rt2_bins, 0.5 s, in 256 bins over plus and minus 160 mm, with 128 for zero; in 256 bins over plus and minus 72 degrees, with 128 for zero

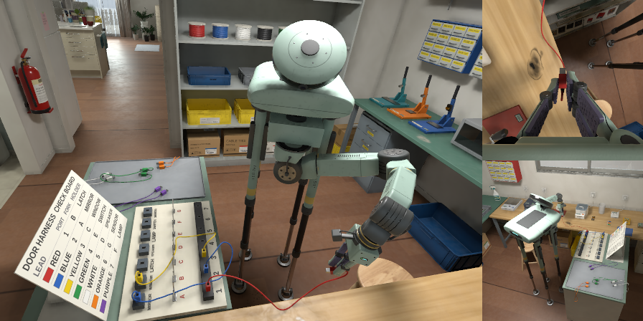R 615 149 200, -12 -22 -97, -99 3 11, 13. Base. Camera 1156 -108 861, -84 -8 -54, -13 99 7

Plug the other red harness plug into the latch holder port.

0 118 22 114 156 122 94 255 128 128 128
